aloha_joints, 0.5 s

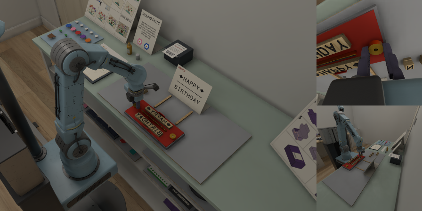R joints 5 6 1 132 -13 49 174, 386 -23 48, 1 -1 -100, 17 99 0, 24. Torso joints 343. Camera -190 -774 1087, 46 49 -74, 73 -68 0
[0.089, 0.100, 0.024, 2.304, -0.232, 0.847, 3.030, 0.33, 0.343]

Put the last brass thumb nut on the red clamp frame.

[-0.474, 0.115, -0.578, 2.307, -0.133, 0.852, 3.015, 0.21, 0.343]
